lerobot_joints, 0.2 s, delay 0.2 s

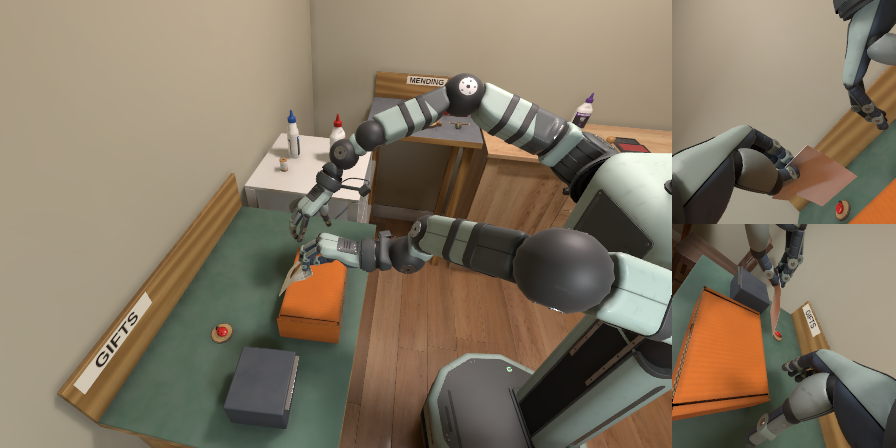R joints 115 26 39 68 16 -26 -65, 663 -178 144, 2 3 -100, 77 64 3, 79, tips 13 -7 104, 17 84 106, 3 86 105, -11 86 102. L joints 113 0 51 88 40 57 -10, 660 -26 202, 70 -6 -71, -71 6 -71, 0, tips 13 -34 103, 18 -43 105, 4 -44 104, -10 -40 101. Torso joints 727. Base. Camera 592 435 714, 2 -75 -67, -100 -3 1
{"right_j1.pos": 114.8, "right_j2.pos": 25.9, "right_j3.pos": 39.2, "right_j4.pos": 67.6, "right_j5.pos": 16.3, "right_j6.pos": -25.8, "right_j7.pos": -65.4, "right_grip.pos": 98, "right_thumb_x.pos": 12.7, "right_thumb_y.pos": -6.6, "right_thumb_z.pos": 104.0, "right_index_x.pos": 17.2, "right_index_y.pos": 84.2, "right_index_z.pos": 105.8, "right_middle_x.pos": 3.3, "right_middle_y.pos": 85.8, "right_middle_z.pos": 104.9, "right_ring_x.pos": -10.7, "right_ring_y.pos": 86.0, "right_ring_z.pos": 102.3, "left_j1.pos": 113.1, "left_j2.pos": -0.4, "left_j3.pos": 51.0, "left_j4.pos": 88.1, "left_j5.pos": 40.4, "left_j6.pos": 57.4, "left_j7.pos": -9.9, "left_grip.pos": 0, "left_thumb_x.pos": 12.8, "left_thumb_y.pos": -34.1, "left_thumb_z.pos": 103.4, "left_index_x.pos": 18.2, "left_index_y.pos": -42.5, "left_index_z.pos": 104.7, "left_middle_x.pos": 3.9, "left_middle_y.pos": -44.4, "left_middle_z.pos": 104.1, "left_ring_x.pos": -9.8, "left_ring_y.pos": -39.8, "left_ring_z.pos": 101.5, "t1.pos": 727.4, "forward.pos": 0.0, "left.pos": 0.0, "turn_left.pos": 0.0}

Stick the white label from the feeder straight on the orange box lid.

{"right_j1.pos": 114.9, "right_j2.pos": 25.9, "right_j3.pos": 39.2, "right_j4.pos": 67.6, "right_j5.pos": 16.4, "right_j6.pos": -25.8, "right_j7.pos": -65.4, "right_grip.pos": 98, "right_thumb_x.pos": 12.6, "right_thumb_y.pos": -6.9, "right_thumb_z.pos": 105.1, "right_index_x.pos": 17.0, "right_index_y.pos": 86.1, "right_index_z.pos": 104.9, "right_middle_x.pos": 3.3, "right_middle_y.pos": 86.0, "right_middle_z.pos": 104.9, "right_ring_x.pos": -10.6, "right_ring_y.pos": 85.6, "right_ring_z.pos": 102.2, "left_j1.pos": 108.2, "left_j2.pos": -6.4, "left_j3.pos": 54.6, "left_j4.pos": 82.0, "left_j5.pos": 44.3, "left_j6.pos": 59.4, "left_j7.pos": -9.7, "left_grip.pos": 0, "left_thumb_x.pos": 14.8, "left_thumb_y.pos": -40.1, "left_thumb_z.pos": 101.4, "left_index_x.pos": 17.2, "left_index_y.pos": -35.5, "left_index_z.pos": 101.7, "left_middle_x.pos": 3.9, "left_middle_y.pos": -41.4, "left_middle_z.pos": 103.1, "left_ring_x.pos": -9.7, "left_ring_y.pos": -39.7, "left_ring_z.pos": 101.5, "t1.pos": 726.9, "forward.pos": 0.2, "left.pos": 0.0, "turn_left.pos": 0.0}
